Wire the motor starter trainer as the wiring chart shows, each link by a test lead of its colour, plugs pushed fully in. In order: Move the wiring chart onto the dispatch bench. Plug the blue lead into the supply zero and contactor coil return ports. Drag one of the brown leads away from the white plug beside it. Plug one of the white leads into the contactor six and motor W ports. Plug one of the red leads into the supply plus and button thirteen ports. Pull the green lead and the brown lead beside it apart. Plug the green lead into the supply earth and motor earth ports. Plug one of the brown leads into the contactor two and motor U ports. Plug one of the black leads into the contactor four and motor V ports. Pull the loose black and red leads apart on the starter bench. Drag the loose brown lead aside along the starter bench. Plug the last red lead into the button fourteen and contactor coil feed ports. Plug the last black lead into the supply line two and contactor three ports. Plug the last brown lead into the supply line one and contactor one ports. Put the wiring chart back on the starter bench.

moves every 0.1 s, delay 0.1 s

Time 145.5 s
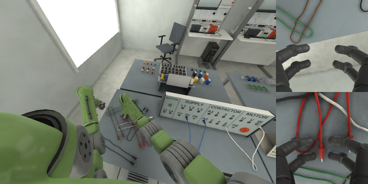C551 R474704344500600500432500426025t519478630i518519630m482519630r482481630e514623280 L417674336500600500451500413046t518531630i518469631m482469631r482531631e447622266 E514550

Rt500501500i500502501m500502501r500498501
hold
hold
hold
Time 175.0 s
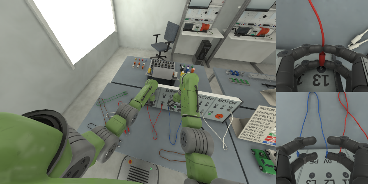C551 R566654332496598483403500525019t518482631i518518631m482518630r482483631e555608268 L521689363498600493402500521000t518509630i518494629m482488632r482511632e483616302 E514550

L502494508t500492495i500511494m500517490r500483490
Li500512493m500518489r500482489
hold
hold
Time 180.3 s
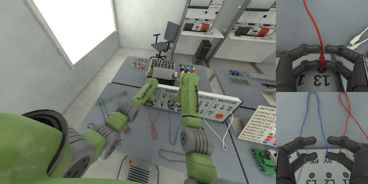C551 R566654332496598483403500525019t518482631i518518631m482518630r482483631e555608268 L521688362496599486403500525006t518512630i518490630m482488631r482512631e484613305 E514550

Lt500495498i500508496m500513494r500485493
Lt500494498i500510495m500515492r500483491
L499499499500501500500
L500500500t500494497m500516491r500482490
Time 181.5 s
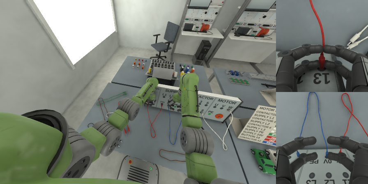C551 R566654333496598483403500525019t518482631i518518631m482518630r482483631e555608269 L521689364496599487403500526000t518508629i518494629m482489631r482511631e485612308 E514550

hold
R500500498 L499499500i500510494m500516492r500483491
R500499497 L499499499t500499498i500503497m500509495r500491494
Lt500506501i500493501m500499499r500501499
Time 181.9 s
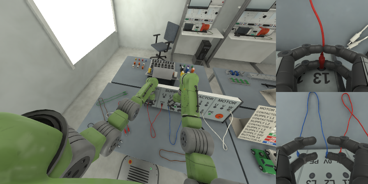C551 R566654332496598483403500525019t518482631i518518631m482518630r482483631e555608268 L521688364496599487403500526000t518508629i518494629m482489631r482511631e485612307 E514550

L499498499t500509502i500489502m500494500r500506500
L499490499t500509502i500489502m500493500r500506500
R502500497 L499480498t500504501r500506500
R518499491501500500500e506497494 L498469493i500497500m500498500e500495500
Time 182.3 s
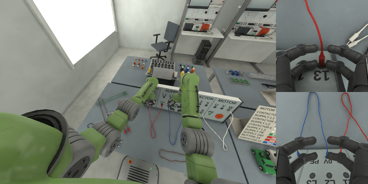C551 R566654331496598483403500525019t518482631i518518631m482518630r482483631e555607267 L521686364496599487403500526018t518518631i518484631m482483631r482516631e484611306 E514550

R536499484503500500500 L496460488r500501500
R549499479504500499500 L489455486500499501500r500499500
R554500476504500498500 L479457488500496501500
R556499476504500498500 L461467497501490501500
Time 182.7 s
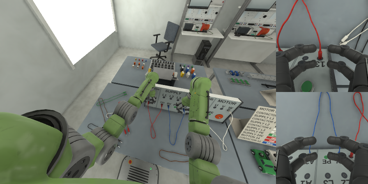C551 R582655325496599487403499525019t518482631i518518631m482518630r482483631e559609262 L518671360496599488403499525020t518518631i518482630m482482631r482518631e482610301 E514550

R556499477504500498500 L445480506502483502500
R555500478504500498500 L436490512502480502500i500501500
R556500478504500498500 L435493514502480502500
R556500477504500498500 L435494514502481502500
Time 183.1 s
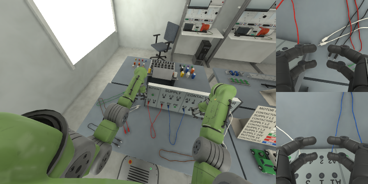C551 R606656316497600493403499525019t518482631i518518631m482518630r482483631e566611258 L496663363498600491400498501019t518518631i518482630m482482631r482518631e471608297 E514550

R556499476504500498500 L436493514502481502500
R557499476504500498500 L436493513503480501500
R553499478504500498500 L437493513503480501500
R533499486 L437493513503481501500
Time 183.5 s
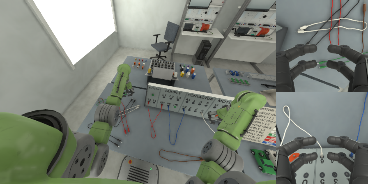C551 R630656307499600499403499525019t518482631i518518631m482518630r482483631e575611255 L469660369499600494404497473019t518518631i518483630m482482631r482518631e460607297 E514550

R512499494 L436492514503481501500
L435494513503481501500
L435494514503480501500
L436493513503480500500
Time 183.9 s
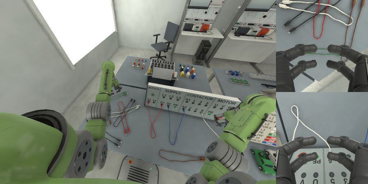C551 R636656304500600500403500525019t518482631i518518631m482518630r482483631e580612255 L443657375499600497415498447019t518518631i518483630m482482631r482518631e450605300 E514550

L441493512503482500500
L463495507502489500500
L486497502501496501500
hold
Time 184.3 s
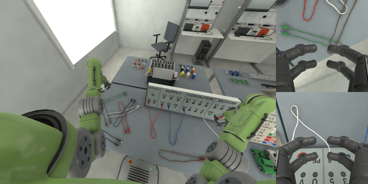C551 R636655304500600500403500525019t518482631i518518631m482518630r482483631e580612254 L424655380501600499428500431019t518518631i518483630m482482631r482518631e441602305 E514550

L502499499
hold
hold
R499499500 L500500499
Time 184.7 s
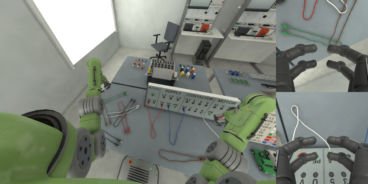C551 R636656304500600500403500525019t518482631i518518631m482518630r482483631e579612255 L424655380500600500428500431019t518518631i518483630m482482631r482518631e440602305 E514550

hold
R499499500 L501500499
hold
L500499499
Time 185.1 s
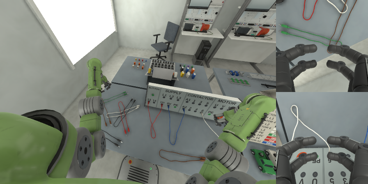C551 R636655305500600500403500525019t518482631i518518631m482518630r482483631e580612255 L424655380500600500428500431019t518518631i518483630m482482631r482518631e440602305 E514550

hold
B499502499
B494509495
B487519489
B479530484
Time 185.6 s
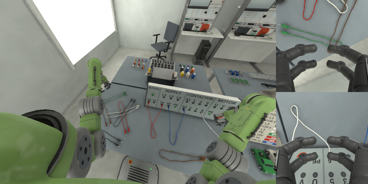C551 R635656305500600500403500525019t518482631i518518631m482518630r482483631e578611254 L423655380499600500428499431019t518518631i518483630m482482631r482518631e439602304 E514550

B473539479
B469546476
R495497498 B466551473
B464554471
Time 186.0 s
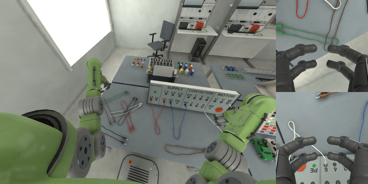C551 R635655304500600500403500525019t518482631i518518631m482518630r482483631e578611254 L423655379500600500428500431019t518518631i518483630m482482631r482518631e439602304 E514550

B463556469
B463555470
B465551472
B469547475
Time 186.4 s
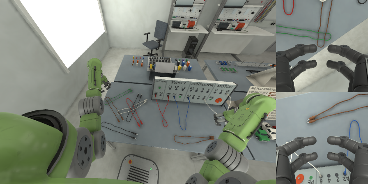C551 R636655305500600500403500525019t518482631i518518631m482518630r482483631e580612255 L424655380500600500428500431019t518518631i518483630m482482631r482518631e440602305 E514550

B474540478
B478532483
B484521488
B492511494
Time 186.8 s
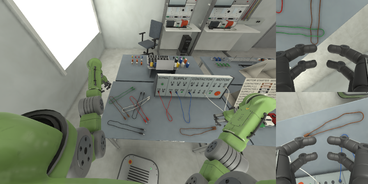C551 R637655306500600500403500525019t518482631i518518631m482518630r482483631e582612256 L425656381500600500428500431019t518518631i518483630m482482631r482518631e442602306 E514550

hold
hold
hold
hold
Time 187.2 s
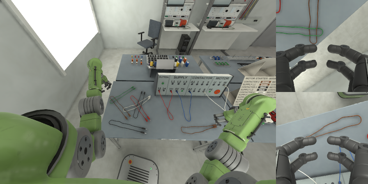C551 R636656305500600500403500525019t518482631i518518631m482518630r482483631e580612255 L425655380500600500428500431019t518518631i518483630m482482631r482518631e441602305 E514550

hold
hold
hold
hold
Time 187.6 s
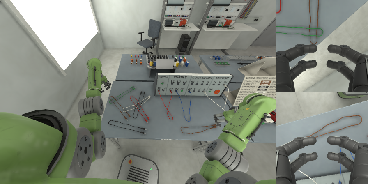C551 R636655305500600500403500525019t518482631i518518631m482518630r482483631e580612255 L424655380500600500428500431019t518518631i518483630m482482631r482518631e440602305 E514550

hold
hold
R501502498 L500520497t500503500i500496500m500497500r500503500
R500503496 L499542496t500509500i500491500m500492500r500509500
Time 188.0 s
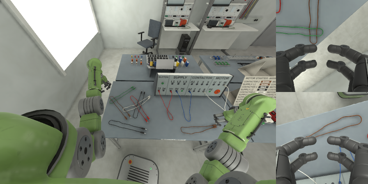C551 R636656305500600500403500525019t518482631i518518631m482518630r482483631e580612255 L424655380500600500428500431019t518518631i518483630m482482631r482518631e440602305 E514550

R499503497 L499553495t500513500i500487500m500488500r500513500
L499551496m500490500
L500546496501499500500
L500539497
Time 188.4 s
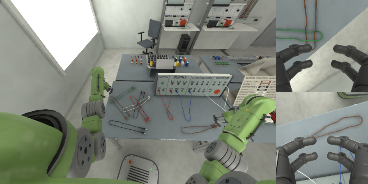C551 R636657304500600500403500525019t518482631i518518631m482518630r482483631e580612255 L424674379500600499428499431042t518530631i518471631m482471631r482529631e441611304 E514550

L500522499
L500508499
R500499498 L500499499
hold
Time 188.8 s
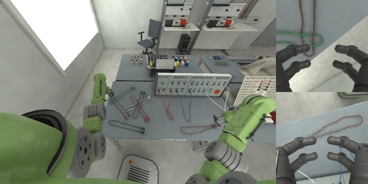C551 R636657304500600500403500525019t518482631i518518631m482518630r482483631e580612254 L424685379500600500429500430046t518531631i518469631m482469631r482531631e440616303 E514550

hold
hold
L504516494494501494500t500496500i500506500m500506500r500494500
L507532489489501489500t500490500i500510500m500511500r500489500
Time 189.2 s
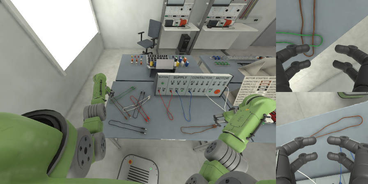C551 R636657304500600500403500525019t518482631i518518631m482518630r482483631e580612255 L424685379500600500429500430046t518531631i518469631m482469631r482531631e441616303 E514550

L507538489488500488500t500498499i500504499m500504499r500496499
L505534492491500490500t500496498i500507497m500507497r500493497e489499524
L503527494495500494500t500498500i500503500m500503500r500497500
L502521496
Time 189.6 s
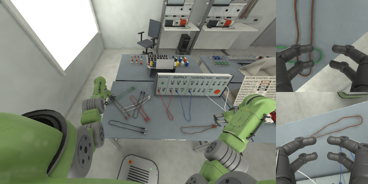C551 R636656304500600500403500525019t518482631i518518631m482518630r482483631e580612254 L427698374515598484428500431033t518526630i518477629m482477630r482523630e436613313 E514550

L501513498t500497501
L500509497t500498499i500504499m500504499r500496499
L500504498t500494497i500510496m500510495r500490495
Lt500499500i500501500m500501500r500499500
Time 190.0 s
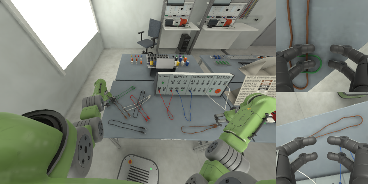C551 R636655304500600500403500525019t518482631i518518631m482518630r482483631e580611255 L428704374517597483428500431026t518521630i518480630m482480630r482520630e435613315 E514550

Li500497502m500496502r500504502
Lm500493504
Li500497501m500494503r500505502
Lt500495500i500505500m500503501r500497501
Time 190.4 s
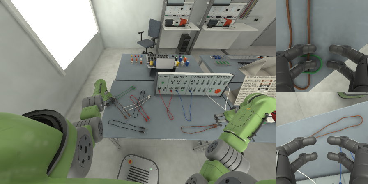C551 R636655304500600500403500525019t518482631i518518631m482518630r482483631e580611255 L428704374517597483428500431023t518520630i518481630m482482629r482518629e435613315 E514550

Lt500493500i500505500
Li500505500m500504501r500496501
Lt500497500i500505500m500504501r500496501
Lt500498500i500505500m500504501r500496501
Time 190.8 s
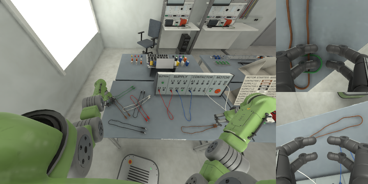C551 R636655304500600500403500525019t518482631i518518631m482518630r482483631e580611255 L428704374516597484428500431013t518514630i518485630m482484630r482515630e435614315 E514550

Lt500498500m500504500r500496500
Lt500501500i500501500m500501500r500499500
Lt500498498i500505497m500505498r500495498
Lt500494496i500510494m500510495r500490495
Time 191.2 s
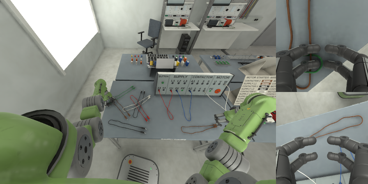C551 R636655304500600500403500525019t518482631i518518631m482518630r482483631e580611255 L428704374516597484428501431007t518512630i518489630m482488630r482511630e435614315 E514550

Lt500491495i500513492m500513493r500487493
Lt500493497i500510495m500511495
Lt500502503i500494504m500498503r500504503
Lr500505504
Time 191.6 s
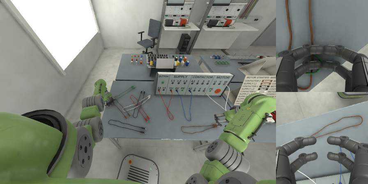C551 R636655304500600500403500525019t518482631i518518631m482518630r482483631e580611255 L428705374517597483428500431000t518508627i518496627m482492628r482507628e435614315 E514550

L500500498m500497503
Lm500497503r500504503
Lr500504503
hold
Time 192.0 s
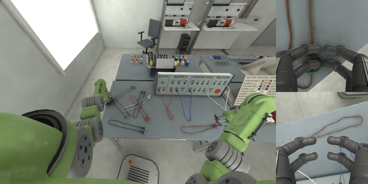C551 R636655304500600500403500525019t518482631i518518631m482518630r482483631e580611255 L428704374516597484428500431003t518510630i518491630m482491630r482509630e435614315 E514550

Lm500497502r500504502
hold
Lt500499500i500501500m500499502r500502502
L500501498t500495501i500505501m500504501r500496501
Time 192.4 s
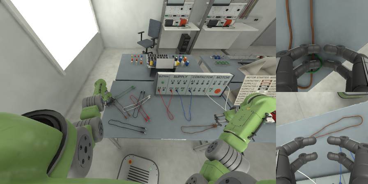C551 R636655305500600500403500525019t518482631i518518631m482518630r482483631e580611255 L428704374516597484428500431004t518510630i518490630m482491630r482510630e435613315 E514550

L500500499500500500500t500495500i500505500m500505500r500495500
L500498498t500495500i500505500m500505500r500495500e501504498
L500495497t500495499i500506499m500506499r500494499e501506497
L500486498t500495499i500506499m500502499r500494499e501504496
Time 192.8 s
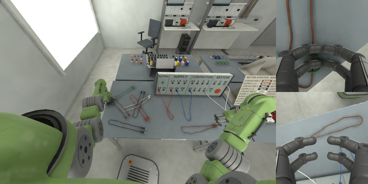C551 R636655304500600500403500525019t518482631i518518631m482518630r482483631e580611255 L428704374516597484428500431000t518506631i518493632m482493632r482508632e435614315 E514550

L500473498t500497498i500504498m500503498r500498498
L498460496502500501500t500496496i500507495m500508495r500493495
L496450491506500502500t500492494i500513491m500513492r500488492
L495443488509499504500t500489492i500517488m500518488r500483489
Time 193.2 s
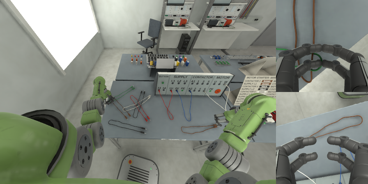C551 R636655304500600500403500525019t518482631i518518631m482518630r482483631e580611254 L427694373516598485428501431000t518505632i518494632m482493632r482507632e437615309 E514550

L494440487510499505500
L494439488510500504500
L495439491510500503500
L496439494510500502500
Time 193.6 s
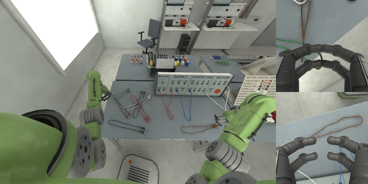C551 R636655304500600500403500525019t518482631i518518631m482518630r482483631e580611255 L425670370509600500428507431000t518505631i518494631m482493632r482507632e440613295 E514550

L497438496509500500500
L498438498509500499500e499483494
Re501500501 L499438499509500499500e497490500
L500439499509500499500
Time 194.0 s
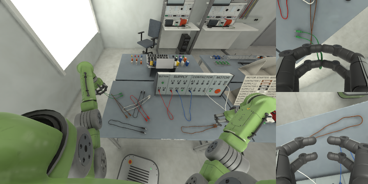C551 R636655305500600500403500525019t518482631i518518631m482518630r482483631e580611255 L424644368508599515428516432000t518505631i518494631m482493632r482507632e441606289 E514550

L502437500510500499500
L513444504509498499500
L527453509507494498500
L542468515504491496500
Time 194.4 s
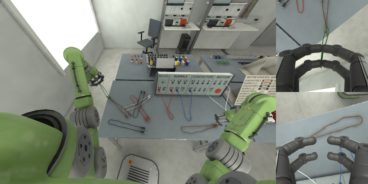C551 R636654305500600500403500525019t518482631i518518631m482518630r482483631e580610255 L426619369508595529429526434000t518505631i518494631m482493632r482507632e441599288 E514550

L552483518502489495500
L557494516501488495500
L559498511500487495500
L560498503500487495500
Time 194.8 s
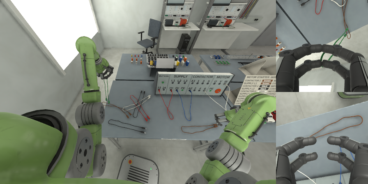C551 R636654305500600500403500525019t518482631i518518631m482518630r482483631e580610255 L446610377508594533442532425000t518505631i518494631m482493632r482507632e448595292 E514550

L560498496501488495500
L560498491501488495500
L559498489501488494500
L558499487500489494500
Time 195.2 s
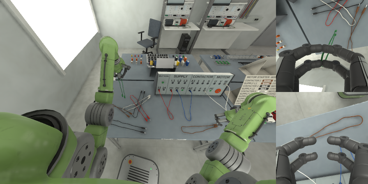C551 R636654304500600500403500525019t518482631i518518631m482518630r482483631e580610255 L472610376508593535459535416000t518505631i518494631m482493632r482507632e458596292 E514550

L558500484500489494500
L557499480500488495500
L555499475500488495500
L553498473500488494500
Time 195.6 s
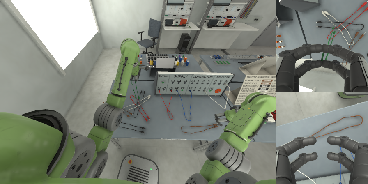C551 R636654304500600500403500525019t518482631i518518631m482518630r482483631e580610255 L496610370509592537477538411000t518505631i518494631m482493632r482507632e467596289 E514550

L553499471500488494500
L552499469500489494500
L550499467500489494500
L548499465500488494500
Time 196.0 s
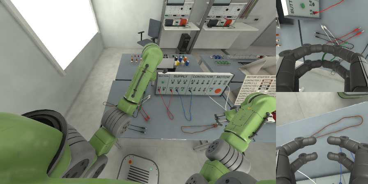C551 R636654305500600500403500525019t518482631i518518631m482518630r482483631e579610255 L519609359509592539495539408000t518505631i518494631m482493632r482507632e476596284 E514550

L546499462500488494500
L544499458499489494500
L542499456499489494500
L539498455500488494500
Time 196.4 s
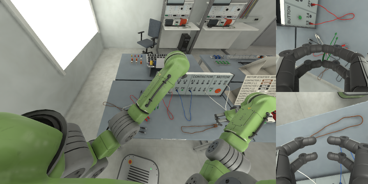C551 R636654305500600500403500525019t518482631i518518631m482518630r482483631e579610255 L539609343509591540514539409000t518505631i518494631m482493632r482507632e484595277 E514550

L537498453500488494500
L534499449500489494500
L530499448500489493500
L523509455499489494500
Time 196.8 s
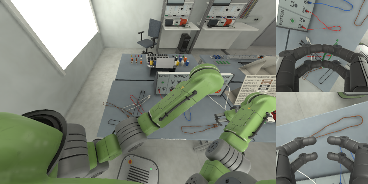C551 R636654305500600500403500525019t518482631i518518631m482518630r482483631e579610255 L556609324509590542533538413000t518505631i518494631m482493632r482507632e490593270 E514550

L515522467499490495500
L502535491499494496500
L489542517498498498500
L480545533495500499500
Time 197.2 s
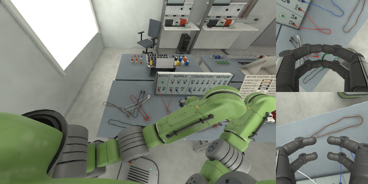C551 R636654305500600500403500525019t518482631i518518631m482518630r482483631e579610256 L563617311510590543547534419000t518505631i518494631m482493632r482507632e491597264 E514550

L477543539493500500500
L477542540491500500500
L478540539491500500500
L478540538491500500500
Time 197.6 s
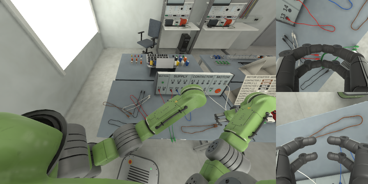C551 R636654305500600500403500525019t518482631i518518631m482518630r482483631e579610255 L555636326509593534547526416000t518505631i518494631m482493632r482507632e486605270 E514550

L478540538492500500500
L477541539492500500500
L478541538492500500500
L480540535494500499500
